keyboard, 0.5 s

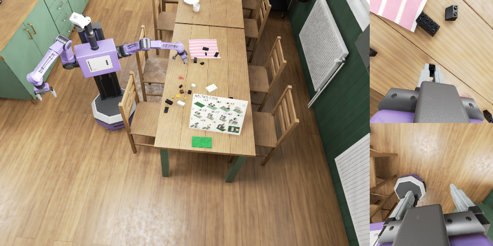R -994 1472 1175, 0 100 0, -94 0 -35, 94. L 70 1621 1776, 32 94 13, 39 0 -92, 14. Base. Camera 2431, 3 84 55, 100 -4 0

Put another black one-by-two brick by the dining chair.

L> a42 f4 s111 e8 x14
